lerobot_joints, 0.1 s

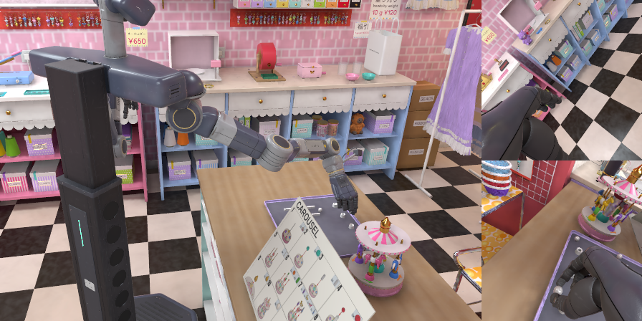R joints 51 65 -80 33 29 -84 130, 487 -633 39, 18 -18 -97, -71 -71 0, 3, tips 16 34 125, 16 59 125, 6 44 70, -10 40 62, -21 40 56. L joints 21 27 11 122 1 -112 -9, 411 368 218, 0 0 -100, -92 -39 1, 96, tips 15 12 123, 21 -106 124, 4 -106 125, -13 -107 122, -28 -104 102. Torso joints 617. Base. Camera -816 -964 858, 76 47 -44, 54 -84 3
{"right_j1.pos": 51.4, "right_j2.pos": 65.3, "right_j3.pos": -80.1, "right_j4.pos": 33.1, "right_j5.pos": 28.8, "right_j6.pos": -83.5, "right_j7.pos": 130.4, "right_grip.pos": 3, "right_thumb_x.pos": 15.5, "right_thumb_y.pos": 33.8, "right_thumb_z.pos": 124.7, "right_index_x.pos": 15.7, "right_index_y.pos": 59.5, "right_index_z.pos": 125.0, "right_middle_x.pos": 6.3, "right_middle_y.pos": 43.8, "right_middle_z.pos": 70.4, "right_ring_x.pos": -9.6, "right_ring_y.pos": 40.2, "right_ring_z.pos": 62.4, "right_little_x.pos": -20.9, "right_little_y.pos": 40.1, "right_little_z.pos": 56.1, "left_j1.pos": 20.9, "left_j2.pos": 26.7, "left_j3.pos": 11.1, "left_j4.pos": 122.4, "left_j5.pos": 0.9, "left_j6.pos": -112.3, "left_j7.pos": -8.7, "left_grip.pos": 100, "left_thumb_x.pos": 15.0, "left_thumb_y.pos": 12.0, "left_thumb_z.pos": 123.1, "left_index_x.pos": 21.1, "left_index_y.pos": -105.7, "left_index_z.pos": 124.2, "left_middle_x.pos": 4.0, "left_middle_y.pos": -106.2, "left_middle_z.pos": 125.3, "left_ring_x.pos": -12.6, "left_ring_y.pos": -106.9, "left_ring_z.pos": 121.5, "left_little_x.pos": -28.2, "left_little_y.pos": -104.4, "left_little_z.pos": 102.2, "t1.pos": 617.3, "forward.pos": 0.0, "left.pos": 0.0, "turn_left.pos": 0.0}

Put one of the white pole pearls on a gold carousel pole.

{"right_j1.pos": 57.3, "right_j2.pos": 67.8, "right_j3.pos": -81.6, "right_j4.pos": 41.8, "right_j5.pos": 30.5, "right_j6.pos": -89.2, "right_j7.pos": 130.5, "right_grip.pos": 1, "right_thumb_x.pos": 15.5, "right_thumb_y.pos": 37.4, "right_thumb_z.pos": 123.1, "right_index_x.pos": 16.3, "right_index_y.pos": 57.2, "right_index_z.pos": 124.1, "right_middle_x.pos": 6.3, "right_middle_y.pos": 43.7, "right_middle_z.pos": 70.2, "right_ring_x.pos": -9.7, "right_ring_y.pos": 40.3, "right_ring_z.pos": 62.7, "right_little_x.pos": -21.0, "right_little_y.pos": 39.6, "right_little_z.pos": 56.4, "left_j1.pos": 20.9, "left_j2.pos": 27.0, "left_j3.pos": 11.1, "left_j4.pos": 122.5, "left_j5.pos": 0.8, "left_j6.pos": -112.6, "left_j7.pos": -8.8, "left_grip.pos": 100, "left_thumb_x.pos": 15.0, "left_thumb_y.pos": 12.0, "left_thumb_z.pos": 123.1, "left_index_x.pos": 21.1, "left_index_y.pos": -105.7, "left_index_z.pos": 124.2, "left_middle_x.pos": 4.0, "left_middle_y.pos": -106.2, "left_middle_z.pos": 125.3, "left_ring_x.pos": -12.6, "left_ring_y.pos": -106.9, "left_ring_z.pos": 121.5, "left_little_x.pos": -28.2, "left_little_y.pos": -104.4, "left_little_z.pos": 102.2, "t1.pos": 616.0, "forward.pos": -0.1, "left.pos": -0.1, "turn_left.pos": 0.0}
